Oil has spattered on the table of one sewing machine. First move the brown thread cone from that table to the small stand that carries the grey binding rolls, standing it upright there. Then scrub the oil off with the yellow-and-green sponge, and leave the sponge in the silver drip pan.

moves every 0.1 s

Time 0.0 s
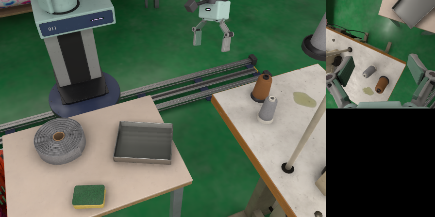C548 R534643437496589454434532568096e517601477

hold
R502502501500506496500
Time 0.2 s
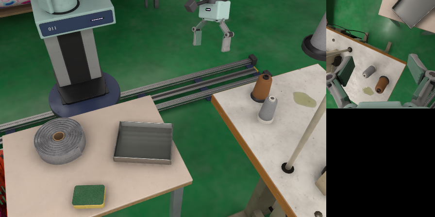C548 R534643437496589454434532568096e517601477

R504506503501515489500
R508511506501528479500
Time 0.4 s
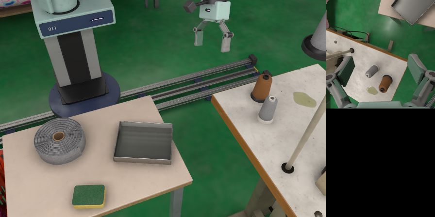C548 R534644437498589455442536573096e517602477

R511515508503539471500
R513517510505548466500
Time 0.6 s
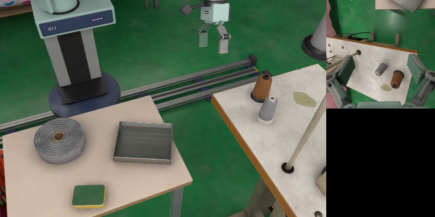C548 R536647438503590456467542584096e516603478

R514519510507552463500
R515519511509554463500
